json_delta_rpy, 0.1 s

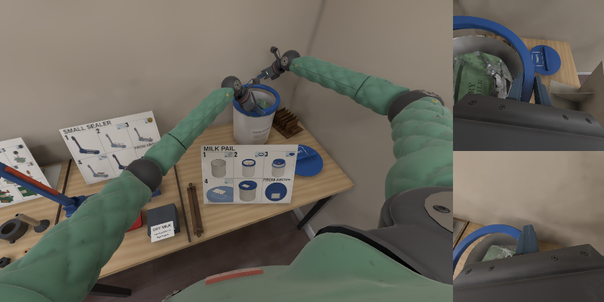R 994 -542 330, 68 31 -67, 42 -91 0, 0. L 771 -448 286, -17 -71 -68, -97 24 0, 23. Base. Head -20 50. Camera 140 -38 877, 60 -21 -77, -34 -94 0

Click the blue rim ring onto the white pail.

{"right": {"position": {"x": 0.1, "y": 11.2, "z": -5.7}, "grip": 0.03}, "left": {"position": {"x": -0.2, "y": 0.3, "z": -4.8}, "grip": 0.00}}
